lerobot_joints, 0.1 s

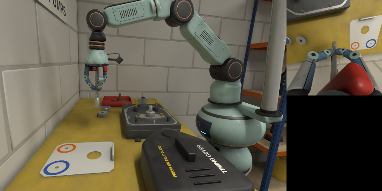R joints -7 40 62 -1 72 -44, 613 72 1048, -1 -1 -100, 63 78 -1, 6, tips 0 -10 145, 9 5 145, -11 6 145. Torso joints 296. Base. Camera 547 748 1161, -18 -96 -21, -98 17 5
{"j1.pos": -6.8, "j2.pos": 39.9, "j3.pos": 62.4, "j4.pos": -1.1, "j5.pos": 71.7, "j6.pos": -44.1, "grip.pos": 4, "thumb_x.pos": 0.0, "thumb_y.pos": -9.6, "thumb_z.pos": 145.3, "index_x.pos": 9.1, "index_y.pos": 5.1, "index_z.pos": 145.0, "middle_x.pos": -11.2, "middle_y.pos": 6.4, "middle_z.pos": 144.7, "t1.pos": 295.6, "forward.pos": 0.0, "left.pos": 0.0, "turn_left.pos": 0.0}

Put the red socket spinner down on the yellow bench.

{"j1.pos": -6.9, "j2.pos": 42.6, "j3.pos": 66.6, "j4.pos": -1.5, "j5.pos": 63.9, "j6.pos": -69.6, "grip.pos": 0, "thumb_x.pos": 0.0, "thumb_y.pos": 7.0, "thumb_z.pos": 135.4, "index_x.pos": -8.7, "index_y.pos": -6.8, "index_z.pos": 132.0, "middle_x.pos": 6.8, "middle_y.pos": -5.4, "middle_z.pos": 131.8, "t1.pos": 295.7, "forward.pos": -0.1, "left.pos": 0.0, "turn_left.pos": 0.0}
